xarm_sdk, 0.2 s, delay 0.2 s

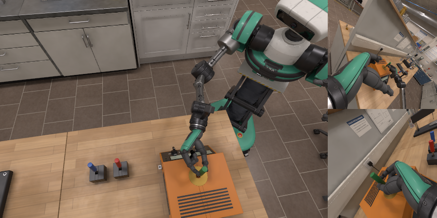R 783 -44 1095, 48 84 -26, 87 -50 0, 5, tips 15 33 125, 16 62 126, 6 44 67, -10 41 60, -21 40 54. L 432 142 1276, 48 -85 -23, -87 -49 2, 96, tips 15 12 123, 21 -106 124, 4 -106 125, -13 -107 122, -28 -104 102. Camera 967 -82 1717, -42 -28 -86, -58 81 2
right.set_servo_cartesian([782.6, -44.3, 1095.2, 179.5, -74.9, 60.5])
right.set_gripper_position(45)
right.move_thumb(14.8, 32.8, 124.5)
right.move_index(15.8, 61.8, 125.9)
right.move_middle(6.0, 43.9, 67.4)
right.move_ring(-9.5, 41.1, 60.0)
right.move_little(-21.1, 40.2, 54.3)
left.set_servo_cartesian([431.5, 142.0, 1275.9, 175.7, -76.7, -56.3])
left.set_gripper_position(850)
left.move_thumb(15.0, 12.0, 123.1)
left.move_index(21.1, -105.6, 124.2)
left.move_middle(4.0, -106.2, 125.3)
left.move_ring(-12.6, -106.9, 121.5)
left.move_little(-28.1, -104.4, 102.2)

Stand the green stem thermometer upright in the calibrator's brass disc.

right.set_servo_cartesian([782.0, -44.2, 1084.9, 179.7, -74.9, 60.4])
right.set_gripper_position(0)
right.move_thumb(15.8, 38.1, 123.3)
right.move_index(16.4, 56.4, 124.5)
right.move_middle(5.9, 44.0, 67.7)
right.move_ring(-9.7, 41.6, 59.6)
right.move_little(-21.2, 40.7, 53.9)
left.set_servo_cartesian([431.4, 142.1, 1276.0, 175.8, -76.7, -56.4])
